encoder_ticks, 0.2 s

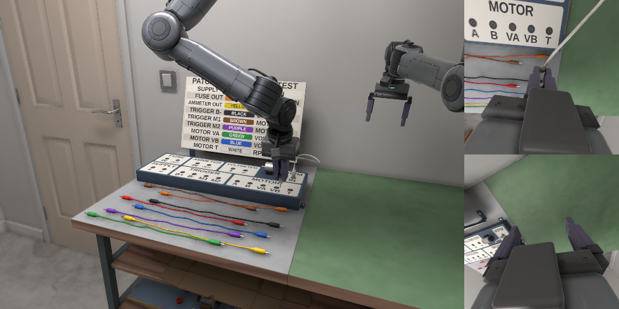R joints -2 4 -31 107 13 -103 18, 369 -78 1121, 0 2 -100, 1 -100 -2, 94. L joints -38 32 -64 110 55 -45 24, 33 142 994, 26 1 -97, 10 -99 1, 11. Torso joints 772. Base. Camera -732 -156 1353, 80 49 -34, 52 -85 1
2023,2088,1701,3270,2191,874,2249,94,1618,2415,1317,3305,2674,1537,2325,11,772,0,0,2048

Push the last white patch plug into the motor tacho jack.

2023,2088,1701,3270,2191,874,2249,94,1628,2355,1298,3218,2765,1690,2313,0,772,0,0,2048
